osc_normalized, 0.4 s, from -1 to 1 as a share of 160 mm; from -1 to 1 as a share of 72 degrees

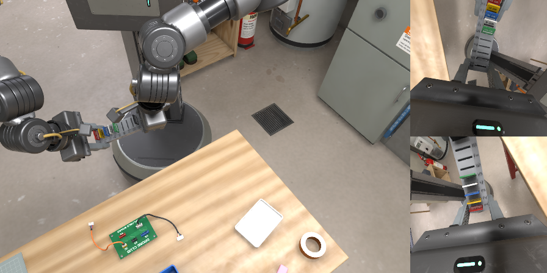R 534 -5 111, -51 41 -75, 85 37 -37, 39. L 507 109 162, -28 -32 -91, -85 -37 39, 39. Camera 985 288 790, -57 -3 -82, -5 100 0

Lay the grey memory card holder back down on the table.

[0.003, 0.000, -0.003, 0.006, 0.001, -0.002, -0.20, 0.000, -0.001, -0.002, 0.000, 0.000, 0.000, 0.47]
